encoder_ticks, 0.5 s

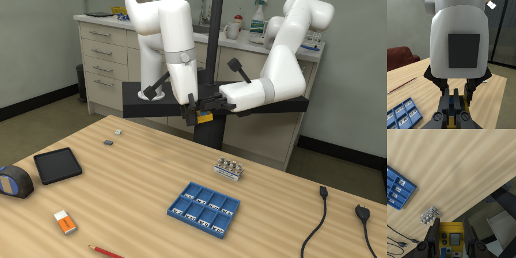R joints -43 25 50 107 -10 54 97, 609 -283 907, 4 19 -98, -100 -4 -5, 39. L joints 27 51 13 73 94 48 -128, 619 -234 940, 4 -98 -19, -100 -4 -5, 7. Camera 1259 -451 1225, -85 24 -48, 23 97 8
1555,2328,2621,3262,1939,2664,3149,39,2352,2632,2192,2875,3123,2589,597,7

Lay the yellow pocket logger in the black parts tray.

1551,2327,2624,3263,1943,2664,3144,29,2354,2627,2191,2876,3119,2586,605,22
